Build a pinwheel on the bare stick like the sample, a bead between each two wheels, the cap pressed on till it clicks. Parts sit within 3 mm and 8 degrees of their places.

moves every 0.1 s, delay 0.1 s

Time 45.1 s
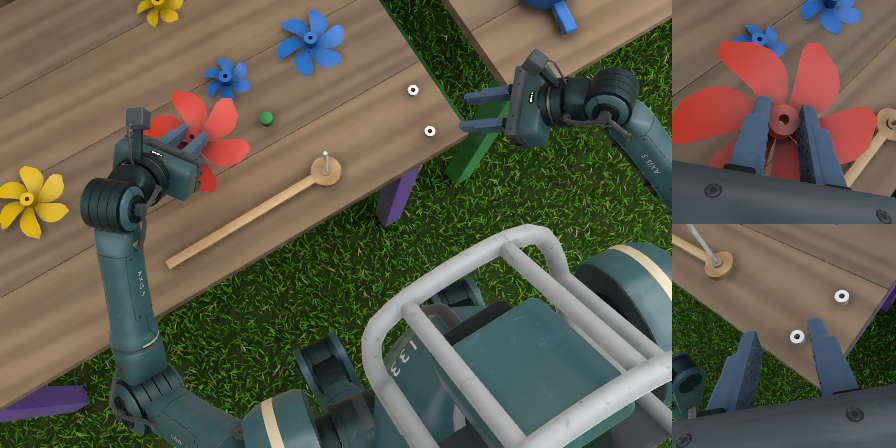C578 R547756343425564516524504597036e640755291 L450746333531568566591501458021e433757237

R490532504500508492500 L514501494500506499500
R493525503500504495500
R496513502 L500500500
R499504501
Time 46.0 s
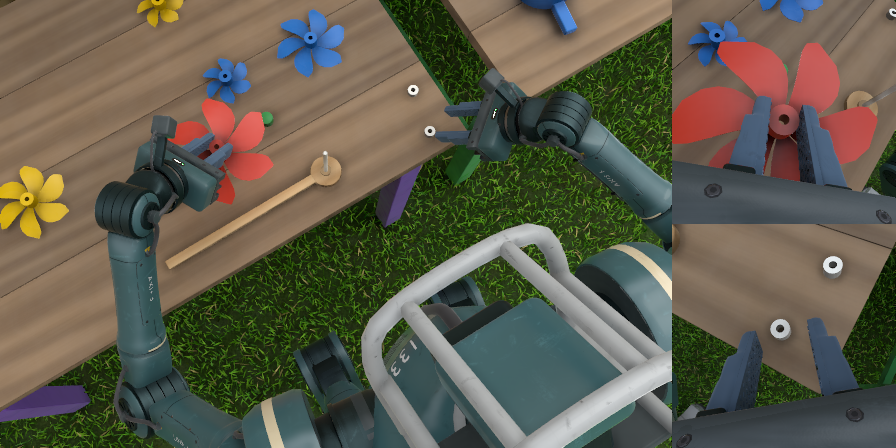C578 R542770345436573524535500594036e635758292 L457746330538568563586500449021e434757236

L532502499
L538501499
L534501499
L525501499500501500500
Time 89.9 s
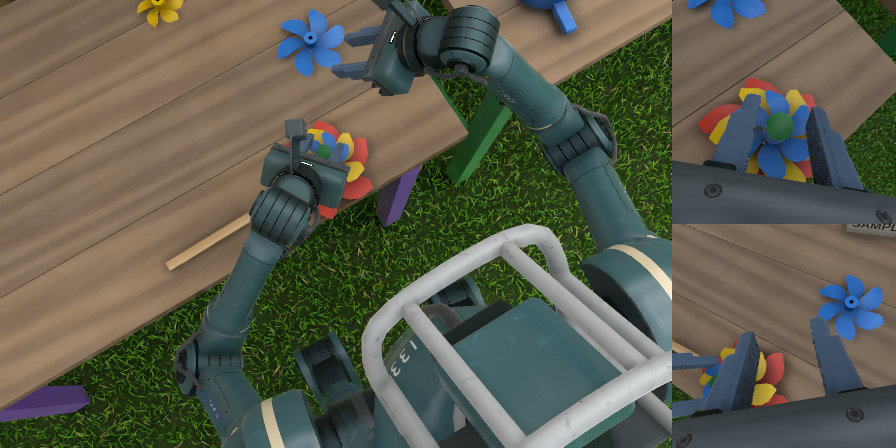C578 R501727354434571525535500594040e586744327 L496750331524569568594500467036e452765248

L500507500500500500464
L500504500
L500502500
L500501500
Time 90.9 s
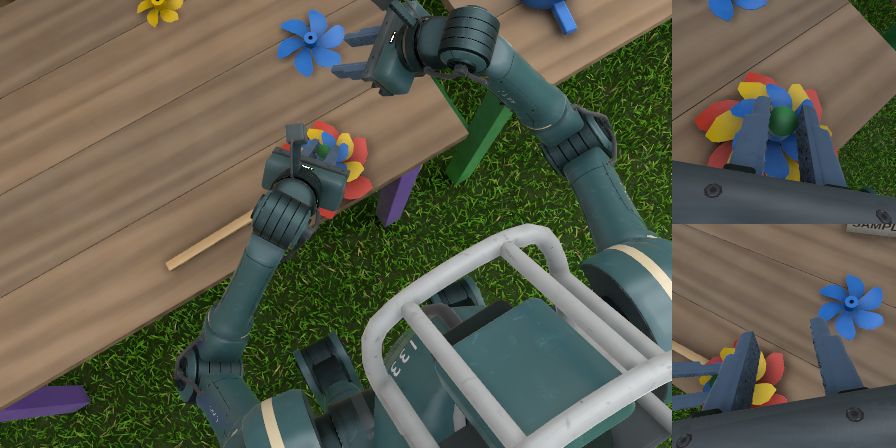C578 R501727354434571525535500594040e586744327 L496753331524569568594500467021e452766245

hold
hold
hold
L500502500
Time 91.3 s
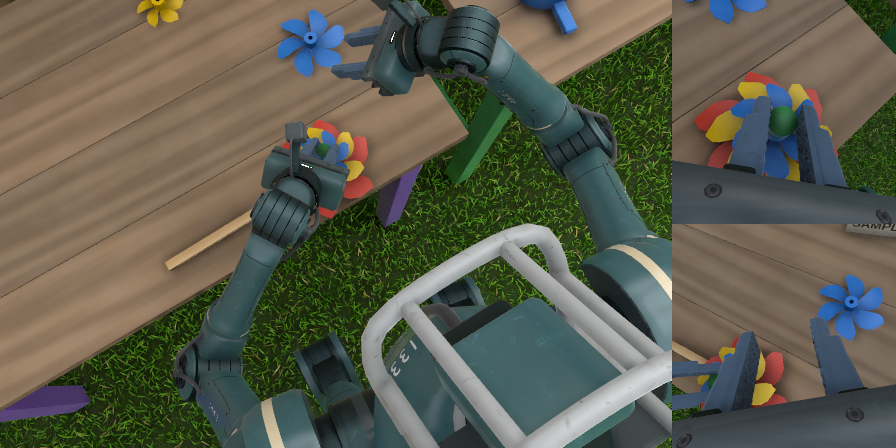C578 R501727354434571525535500594040e586744327 L496752331524569568594500467021e452766246

L500504500
L500504500
L500503500500500500519
L500501500
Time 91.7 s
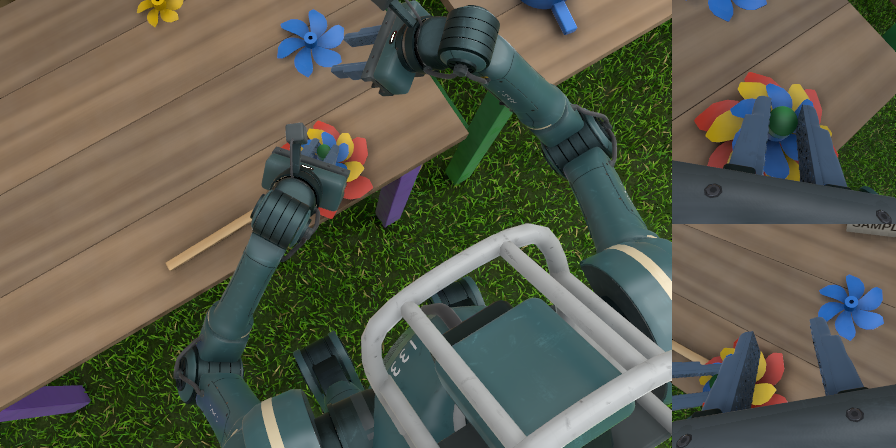C578 R501727354434571525535500594040e586744327 L496753331524569568594500467021e452766245

L499498499
L498489495
L494480489
L483473484e482488503
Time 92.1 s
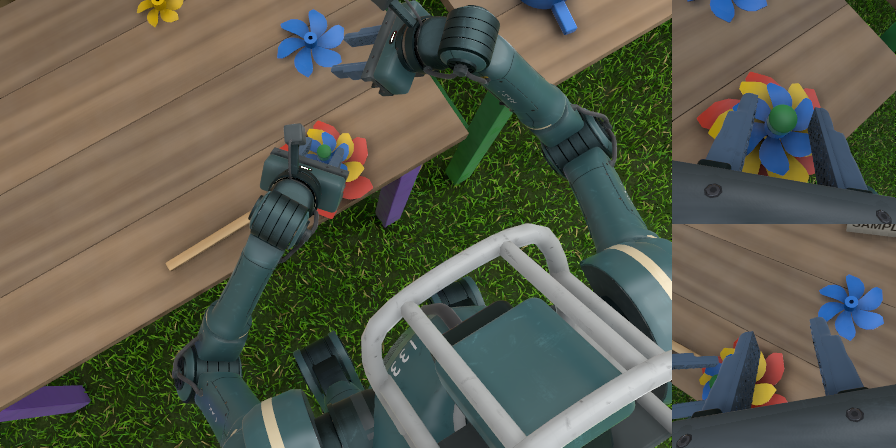C578 R501727354434571525535500594040e586744327 L495750329524569568594500467040e451766245

L471471481e469482497
L461477481
L455484484
L452488485
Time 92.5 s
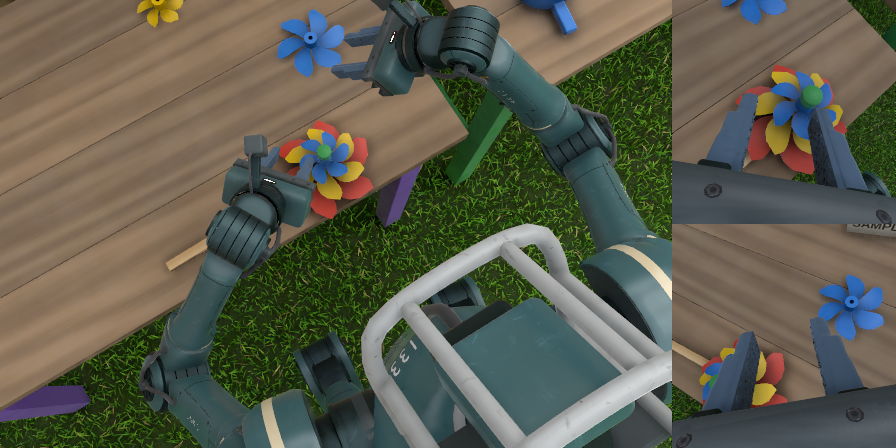C578 R501727354434571525535500594040e586744327 L482740321524569568594500467040e441760244

L454490487
L463492490501500501500
L473494493
L486497496500500500500e497499494
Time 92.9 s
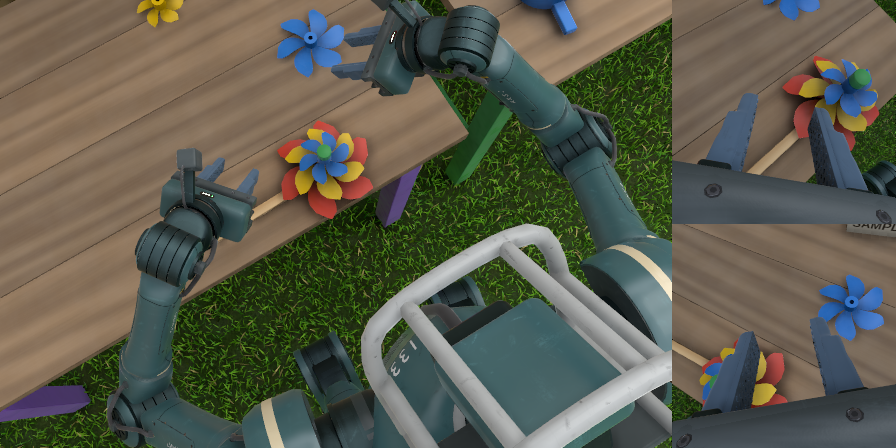C578 R501727354434571525535500594040e586744327 L464736316524569569594500467040e431756233

L495499499
hold
hold
hold
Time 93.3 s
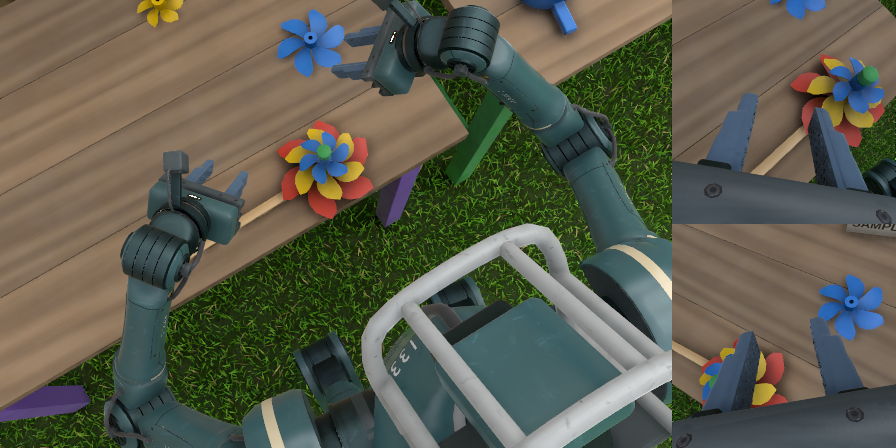C578 R501727354434571525535500594040e586744327 L461736316524569568594500467040e431756232

hold
hold
hold
hold
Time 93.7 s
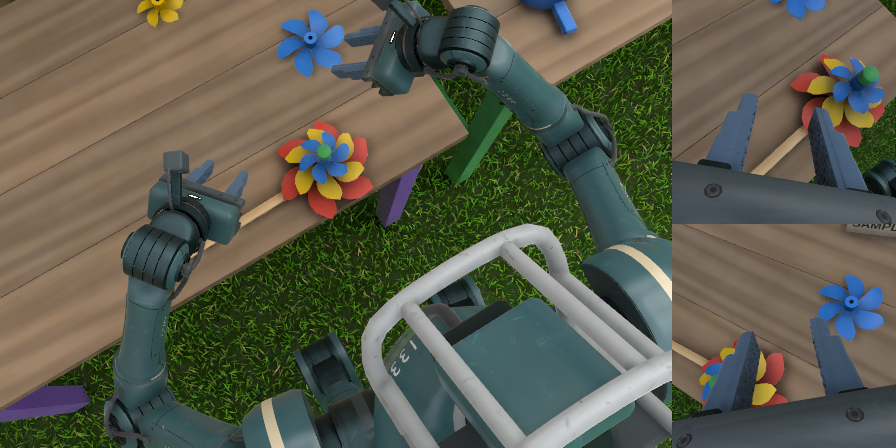C578 R501727354434571525535500594040e586744327 L461736316524569568594500467040e431756232

hold
hold
hold
hold
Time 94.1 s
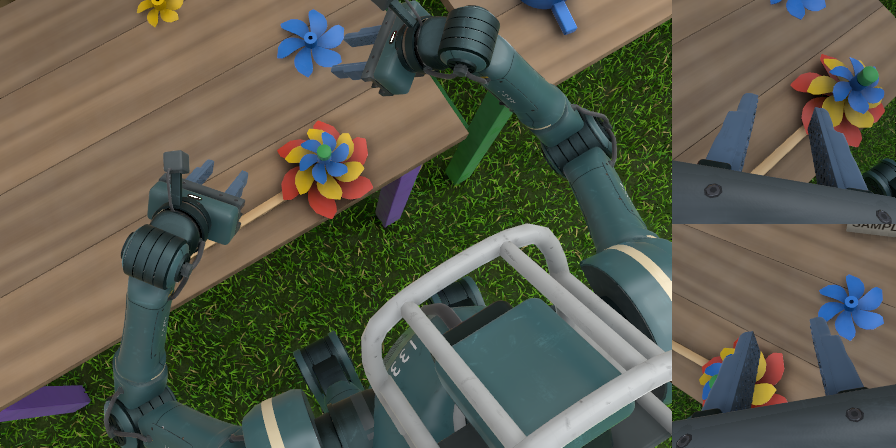C578 R501727354434571525535500594040e586744327 L461736316524569568594500467040e431756232

done
